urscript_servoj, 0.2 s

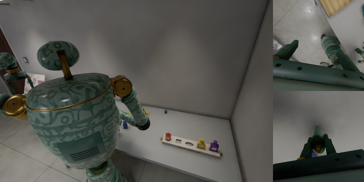R joints -5 22 -32 114 54 -117 -73, 254 -175 52, 0 0 -100, 51 86 0, 30. L joints 130 63 -112 95 152 -125 74, 430 390 504, 0 0 -100, 0 -100 0, 110. Torso joints 478. Base. Camera -648 -137 899, 84 -23 -49, -31 -95 -8
servoj([-0.0938, 0.3842, -0.5597, 1.9874, 0.9372, -2.0433, -1.2744]) # right
rq_move(185) # right
servoj([2.2644, 1.0970, -1.9570, 1.6497, 2.6449, -2.1865, 1.2937]) # left
rq_move(0) # left
set_torso([0.478])
set_base([0.000, 0.000, 0.0000])

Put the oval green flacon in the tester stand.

servoj([-0.1257, 0.3718, -0.4730, 2.1151, 1.0543, -2.2337, -1.1539]) # right
rq_move(209) # right
servoj([2.2650, 1.0976, -1.9572, 1.6513, 2.6449, -2.1865, 1.2947]) # left
